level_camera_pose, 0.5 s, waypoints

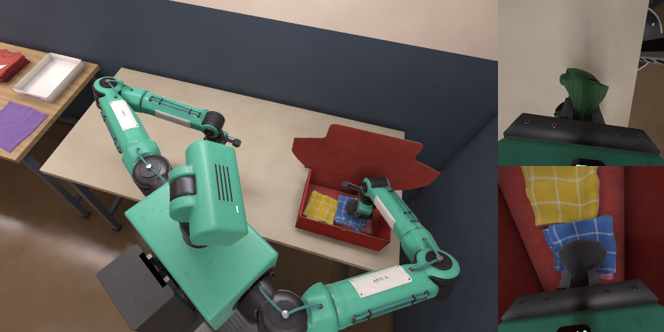R 452 1151 523, -1 100 0, 29 0 96, 21. L -120 1038 706, 0 100 -1, -52 -1 -85, 22. Base. Camera 2019, 1 84 54, 100 -1 0
R613788381499600500529500596021 L470759426500600499448499415022 B500500500

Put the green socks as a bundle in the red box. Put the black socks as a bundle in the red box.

R613787381499600500529500596065 L470759426500600499448499415021
